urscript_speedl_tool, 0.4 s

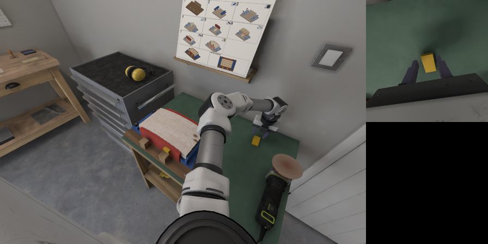R 424 616 517, 6 99 10, 85 0 -52, 45. Base. Head 22 45. Camera 661, 0 71 71, 100 0 0

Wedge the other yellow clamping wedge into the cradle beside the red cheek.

speedl(in_tool([0.016, 0.001, 0.012, 0.00, -0.45, 0.01]), a=5)
rq_move(151)
set_base([0.000, 0.000, 0.000])
set_head([0.00, 0.00])
